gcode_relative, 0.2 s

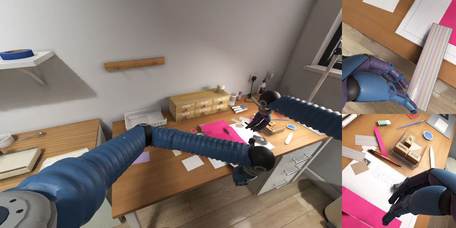R 886 -96 119, -8 40 -91, 64 -68 -36, 20, tips 15 24 144, 23 59 143, 6 59 142, -10 60 137. L 590 -118 48, 45 -48 -76, 26 -74 62, 28, tips 15 -20 145, 23 -63 142, 6 -63 142, -10 -64 138. Camera 97 38 676, 73 37 -57, 44 -90 -2

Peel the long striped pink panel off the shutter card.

T1 G91 G1 X0.0 Y0.0 Z0.0 A0.0 B0.0 C0.0 S20.4
T2 G91 G1 X0.3 Y-2.6 Z-3.6 A-3.4 B-1.8 C7.5 S27.8
